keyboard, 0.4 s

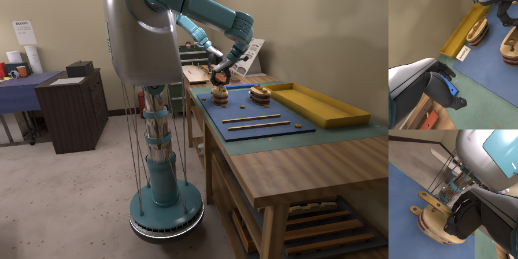R 118 306 1200, -4 100 -3, -99 -4 -11, 3, tips 18 31 107, 20 62 110, 6 36 101. L 124 265 1444, 0 100 0, -98 0 18, 63, tips 15 -7 124, 22 -86 126, 4 -85 126. Base. Camera 1266, -2 41 91, 100 5 0

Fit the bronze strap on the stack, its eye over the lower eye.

R> f12 k4 q1 j5 x3
